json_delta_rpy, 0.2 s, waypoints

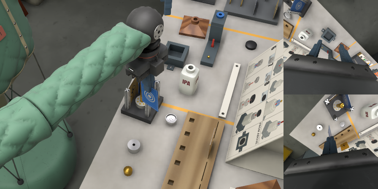R 686 -129 1015, 7 -4 -100, 43 90 0, 0. L 643 185 1041, 0 0 -100, -44 90 0, 56. Camera 886 -811 1873, -19 59 -78, 95 31 0

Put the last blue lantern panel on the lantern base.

{"right": {"position": {"x": -26.4, "y": 23.0, "z": 3.7}, "rotation": {"roll": 0.1, "pitch": -0.4, "yaw": 9.0}}, "left": {"position": {"x": -0.2, "y": 0.0, "z": -0.1}}}
